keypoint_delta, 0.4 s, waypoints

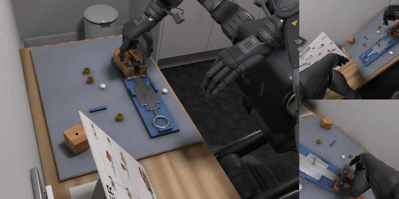R 10 615 819, 1 100 -3, -93 0 -37, 49, tips 15 3 125, 15 90 126, 6 44 72, -10 40 63, -21 39 57. L 238 509 597, 0 100 0, 95 0 30, 96, tips 15 12 123, 21 -106 124, 4 -106 125, -13 -107 122, -28 -104 102. Camera 718, 6 70 71, 100 -9 0

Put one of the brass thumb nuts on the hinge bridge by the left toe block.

R499494495487500497512500503t500510500i500490500m500499502r500500504l501500502 L500500500
